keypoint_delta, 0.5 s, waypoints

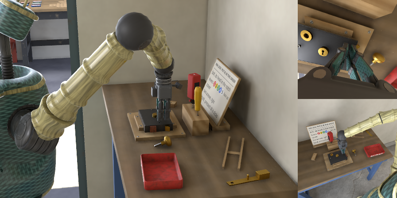R 58 777 1816, 0 100 0, 16 0 -99, 8. Base. Camera 852, 0 36 93, 100 0 0

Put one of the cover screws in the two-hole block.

R504477576495500492503500509 B500500500
